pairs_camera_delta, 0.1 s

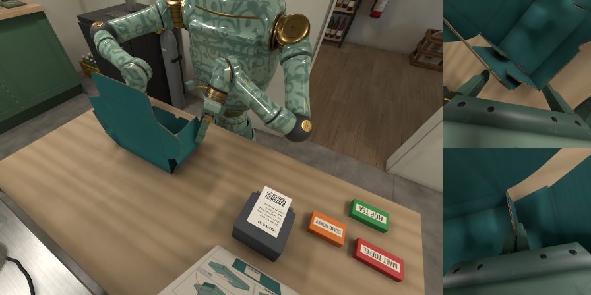R -324 -60 738, -26 86 45, -85 -42 31, 3. L -72 -54 674, -41 82 40, -3 -45 89, 110. Base. Camera 550, 2 -67 -74

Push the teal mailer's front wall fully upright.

R: position x=+0 y=+8 z=+10 rotation rx=+1.4 ry=-0.9 rz=+0.6 grip=-3 | L: position x=-11 y=+8 z=-16 rotation rx=-0.1 ry=+3.7 rz=-0.6 | base forward=+0 left=+0 turn_left=+0.0
